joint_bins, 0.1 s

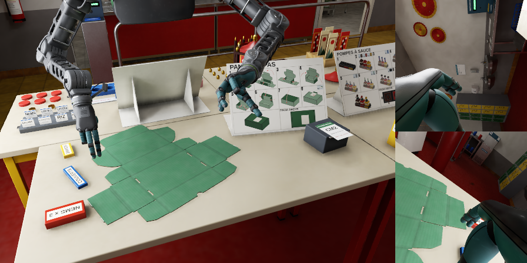R joints -20 37 -4 120 19 -58 24, 420 -321 917, 0 0 -100, 100 0 0, 96, tips 15 -12 123, 24 105 124, 6 106 125, -10 40 66. L joints 48 37 -65 87 -16 -3 19, 703 77 1110, 90 -11 -41, -6 92 -39, 96, tips 15 12 123, 24 -105 124, 6 -106 125, -10 -40 66. Torso joints 505. Base. Camera 1353 -245 1474, -82 25 -51, 31 95 -3

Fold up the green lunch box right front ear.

128 128 128 128 128 128 128 255 128 128 128 128 128 128 128 128 128 128 128 128 141 130 112 123 116 150 119 255 128 128 128 128 128 128 128 128 128 128 128 128 128 128 128 128
